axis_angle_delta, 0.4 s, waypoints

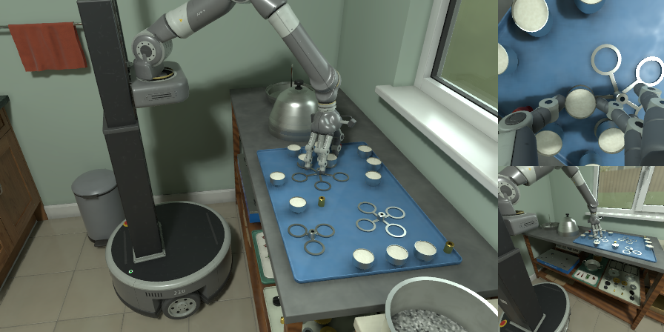R 601 -382 821, 9 -15 -99, -87 -50 0, 48, tips 0 -37 176, 30 95 176, 0 34 178, -30 95 176. Base. Camera -8 -1380 1508, 25 81 -54, 95 -30 -2

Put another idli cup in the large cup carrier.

position: 0.2 -0.3 1.9; gripper: 6.1; thumb: 0.0 -0.9 0.0; index: 0.0 0.7 -0.3; middle: 0.0 1.0 0.0; ring: 0.0 0.7 -0.3
